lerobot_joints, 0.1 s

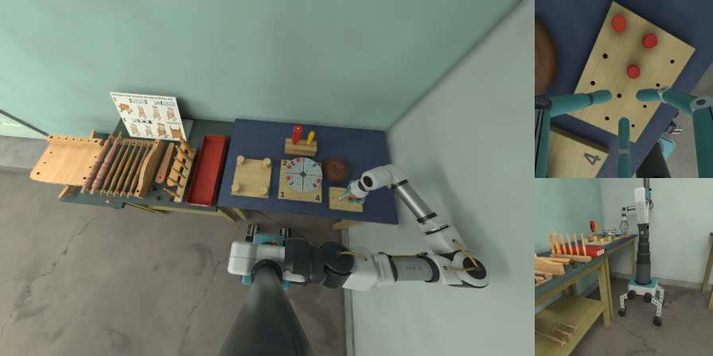R joints 60 90 -65 118 -94 84 31, 359 -398 900, 0 0 -100, -100 5 0, 37, tips 0 -25 199, 22 13 200, -21 13 199. Torso joints 351. Base. Camera 63 -5 1851, 36 4 -93, 11 -99 -1
{"j1.pos": 60.2, "j2.pos": 90.4, "j3.pos": -65.4, "j4.pos": 117.8, "j5.pos": -93.6, "j6.pos": 83.6, "j7.pos": 30.6, "grip.pos": 21, "thumb_x.pos": 0.0, "thumb_y.pos": -24.9, "thumb_z.pos": 199.2, "index_x.pos": 21.7, "index_y.pos": 12.5, "index_z.pos": 199.5, "middle_x.pos": -21.5, "middle_y.pos": 12.7, "middle_z.pos": 199.3, "t1.pos": 351.4, "forward.pos": 0.0, "left.pos": 0.0, "turn_left.pos": 0.0}

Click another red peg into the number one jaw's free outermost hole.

{"j1.pos": 59.4, "j2.pos": 92.5, "j3.pos": -65.5, "j4.pos": 113.6, "j5.pos": -92.3, "j6.pos": 82.1, "j7.pos": 9.5, "grip.pos": 21, "thumb_x.pos": 0.0, "thumb_y.pos": -25.0, "thumb_z.pos": 199.1, "index_x.pos": 21.5, "index_y.pos": 12.7, "index_z.pos": 199.5, "middle_x.pos": -21.6, "middle_y.pos": 12.6, "middle_z.pos": 199.2, "t1.pos": 351.4, "forward.pos": 0.0, "left.pos": 0.1, "turn_left.pos": 0.0}
